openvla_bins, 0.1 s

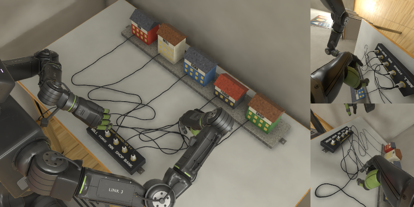R 121 109 1375, 4 56 83, -70 -58 42, 11, tips 14 28 124, 15 65 126, 6 43 74, -10 40 66, -22 39 59. L -179 57 1361, 44 9 89, -70 -58 41, 28, tips 15 -17 124, 15 -77 125, 7 -43 74, -10 -40 66, -21 -39 59. Base. Camera 1337, -1 -56 -83

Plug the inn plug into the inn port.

128 128 128 128 128 128 29 128 128 128 128 128 128 128 128 128 128 128 128 128 128 128 129 125 127 127 126 128 77 128 128 128 128 128 128 128 128 128 128 128 128 128 128 128 128 128 128
